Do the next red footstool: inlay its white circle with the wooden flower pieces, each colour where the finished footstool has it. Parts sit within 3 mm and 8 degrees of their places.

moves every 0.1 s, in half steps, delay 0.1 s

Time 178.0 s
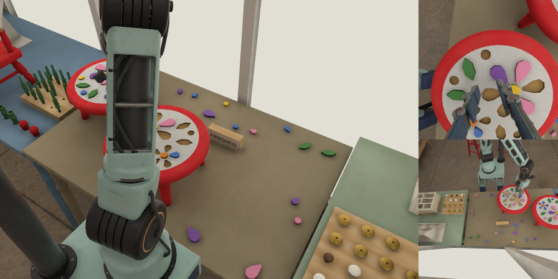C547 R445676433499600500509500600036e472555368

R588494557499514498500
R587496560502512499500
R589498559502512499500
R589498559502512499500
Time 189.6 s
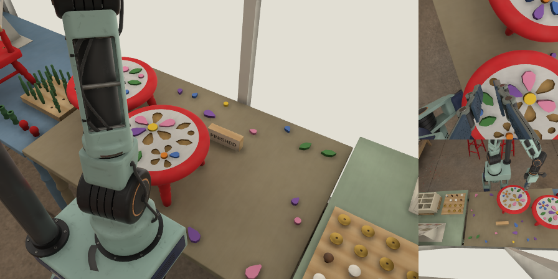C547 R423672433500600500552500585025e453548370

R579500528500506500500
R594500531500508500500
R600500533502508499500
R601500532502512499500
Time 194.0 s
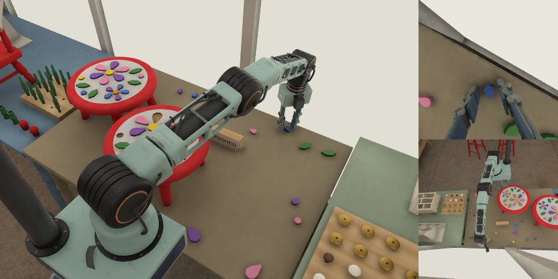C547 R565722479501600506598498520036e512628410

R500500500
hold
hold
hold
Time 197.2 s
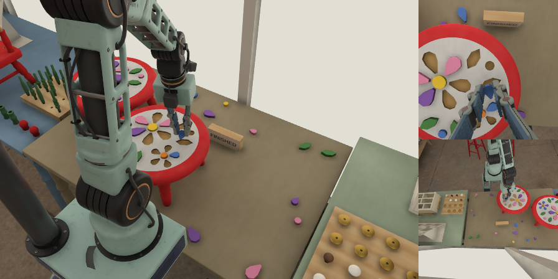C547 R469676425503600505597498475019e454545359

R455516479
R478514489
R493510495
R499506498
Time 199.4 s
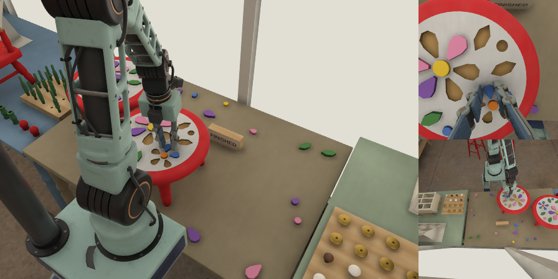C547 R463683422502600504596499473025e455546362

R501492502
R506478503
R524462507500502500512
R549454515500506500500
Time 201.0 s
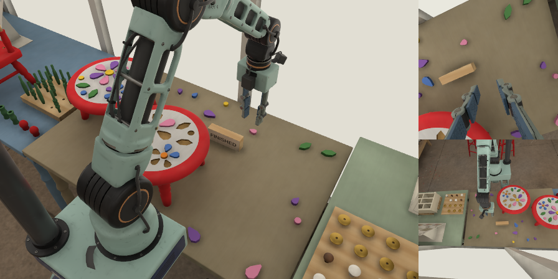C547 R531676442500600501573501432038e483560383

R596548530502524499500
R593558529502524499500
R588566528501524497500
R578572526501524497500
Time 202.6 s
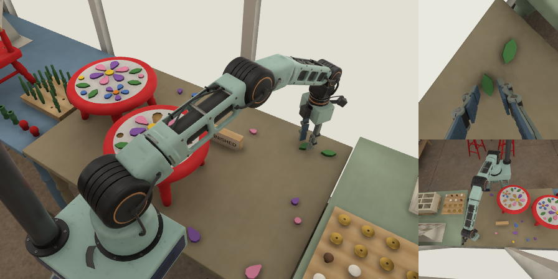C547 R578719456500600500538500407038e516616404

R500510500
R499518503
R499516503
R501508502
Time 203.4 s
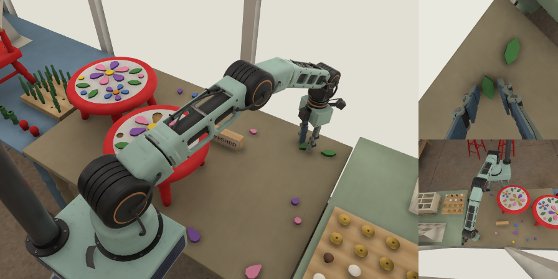C547 R578722457500600500538500407035e516619404

hold
hold
hold
hold
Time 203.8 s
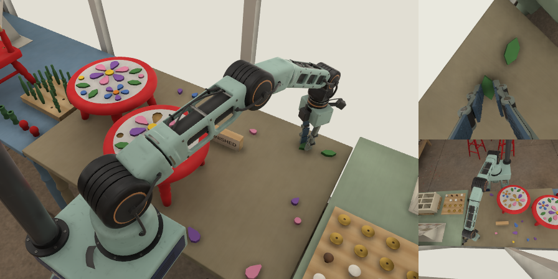C547 R578722457500600500538500407022e516619404

hold
hold
R496486497
R492466498
R479438495500502500500
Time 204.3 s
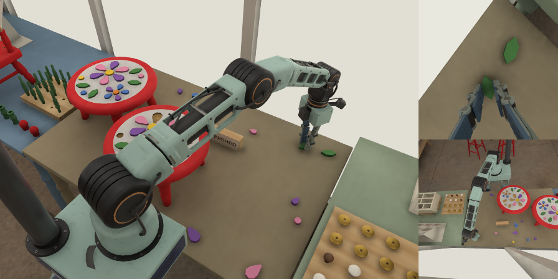C547 R577718456500600501538500407022e515615404

R467420490498504501500
R459408488498506501500
R457406487498510501500
R454406486499512503500
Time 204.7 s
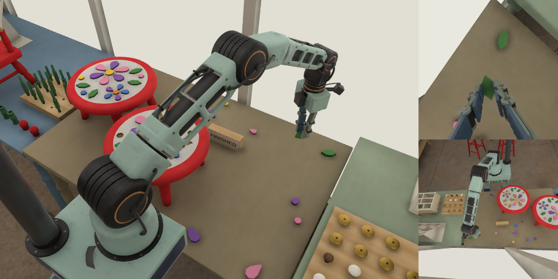C547 R569700454501600500533500406022e508594401

R446410484499512503500
R433420482498514501500
R424432477498514501500
R416446475498514501500
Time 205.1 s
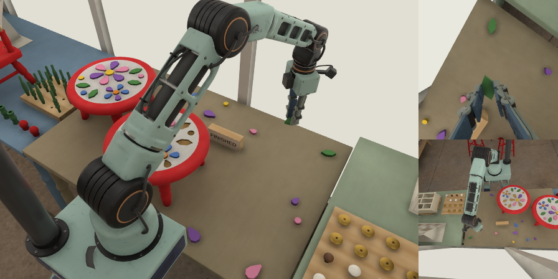C547 R555682450501600501523501403022e496575395

R408456473499514503500
R403468473499514503500
R401478472498514501500
R398486471498514501500
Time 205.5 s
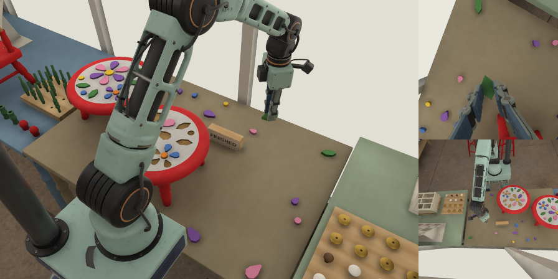C547 R534674444501600501512501401022e481561387

R398492471498512501500
R400496470499512503500
R400498470499514503500
R398500471499514503500
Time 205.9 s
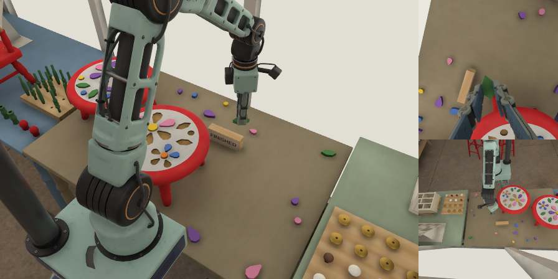C547 R512673437501600501502501400022e468553379

R398502471498514501500
R398502471498514501500
R401502472499512503500
R405506472499510503500
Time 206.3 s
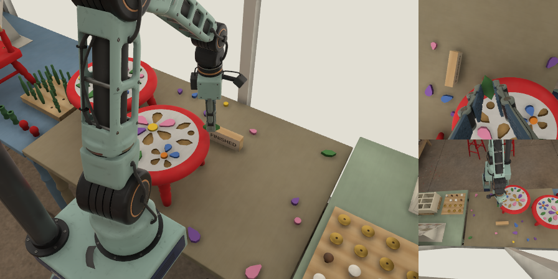C547 R489674431501600501492501400022e459548369

R414512476498508501500
R436516482498506501500
R462520489499504503500
R484518495
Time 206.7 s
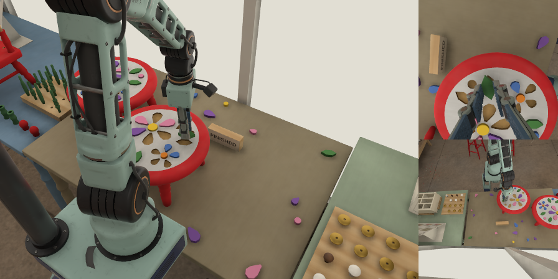C547 R475677427501600500487500401022e455547366

R495512498
hold
R500502500
hold
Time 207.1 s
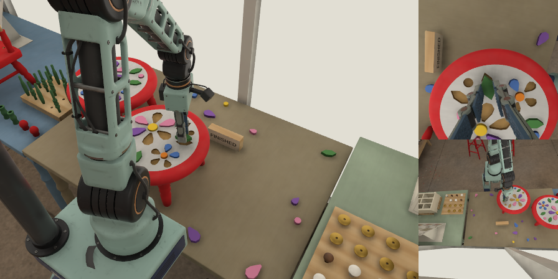C547 R474679426500600500487500401022e455547367

hold
R503506501
R503512501
R503514501500502500500
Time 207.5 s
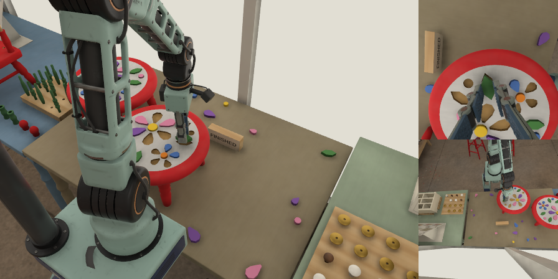C547 R474680427500600500487500401022e455547368

R500512500
R500510500
R500510500
R500510500
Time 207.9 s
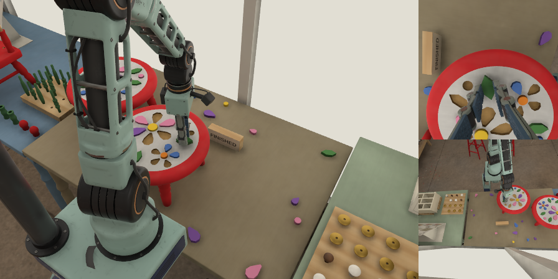C547 R475682427500600500486500401022e456548370

R500512500
hold
hold
R500502500500500500510
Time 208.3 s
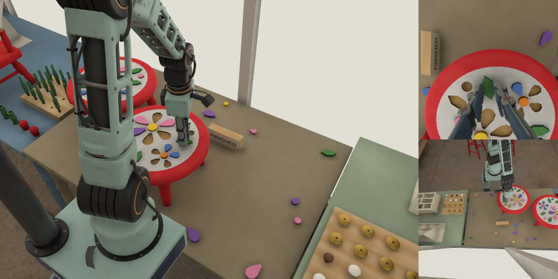C547 R474683427500600500486500401022e456548371

R500502500500500500506
R500502500
hold
R503492501
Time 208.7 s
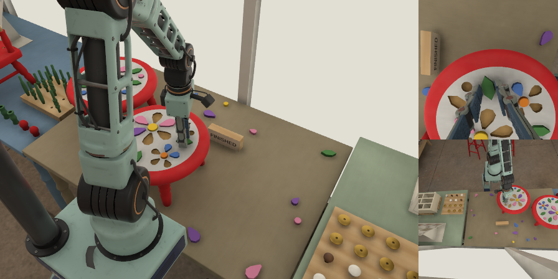C547 R475684427500600500486500401028e456548371

R507478501
R524464503500500500510
R548454508
R571458514
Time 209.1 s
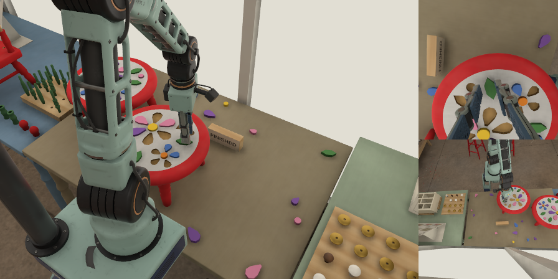C547 R480676427500600500486500401037e456547367

R589470518501500497500
R598484517
R603490517
R607494517498500496500
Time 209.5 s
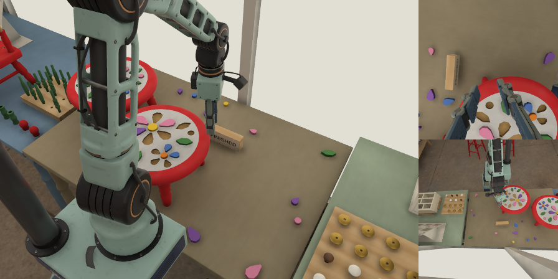C547 R501672431500600500486500401038e462549372

R604498519500500496500
R604500519
R603502517501500497500
R604508519500500496500
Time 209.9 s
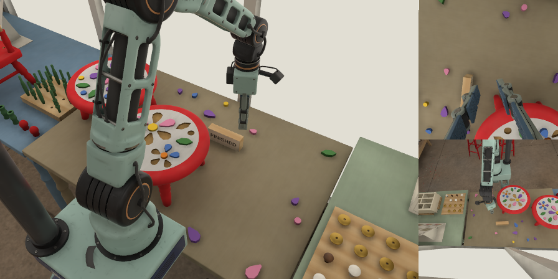C547 R524671435502600500486500401038e472555381

R604514519502500495500
R603520517
R600526516503502496500
R598534517500502496500
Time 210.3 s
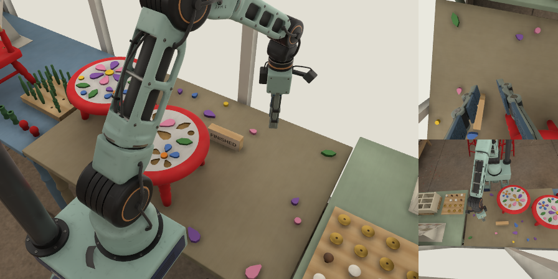C547 R547676439504600500486501401038e485564389

R596542518500500496500
R592550518502500495500
R586558517
R581566515
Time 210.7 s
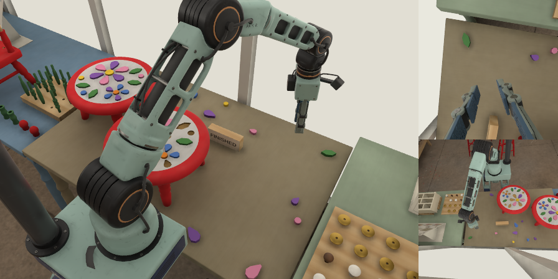C547 R567686443506600500485500401038e499579396

R577572515502500495500
R574574515
R572576516
R569576515503500496500
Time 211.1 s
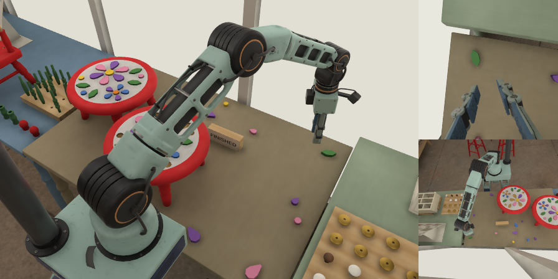C547 R584702446507600500485501401038e511599400

R564572513
R554560512
R539548509503500496500
R522530506
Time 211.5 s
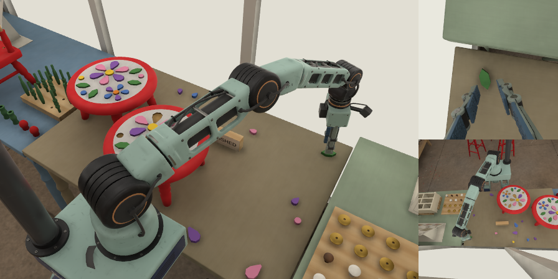C547 R595716447508600500485501401038e520621400

R509518504501500497500
R504510503
hold
hold
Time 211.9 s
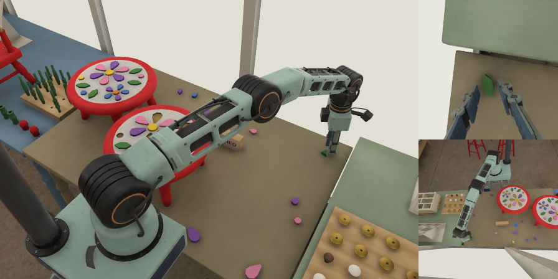C547 R597718448509600500485502401038e520625400

hold
R498512501
R498522501
R499520503
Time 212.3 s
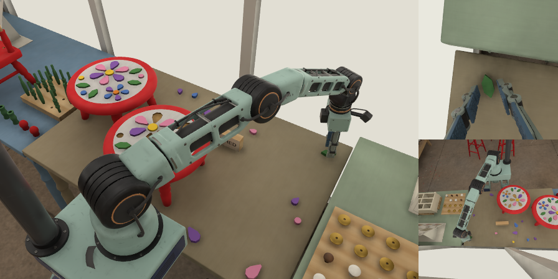C547 R596720448509600500485502401038e520625400

R501510502
hold
hold
hold
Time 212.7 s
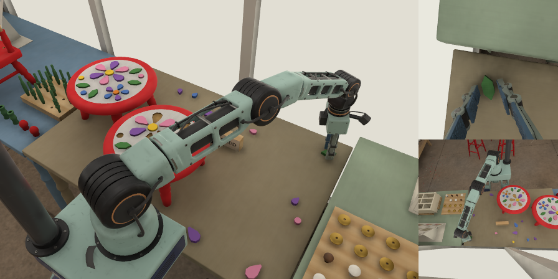C547 R597722448509600501485502401038e520627400

R500500500500502500462
hold
R500500500500500500500
hold
hold
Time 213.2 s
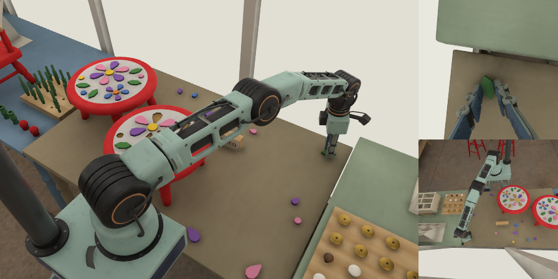C547 R597722448509600501485502401022e520627400

hold
hold
hold
R496484500
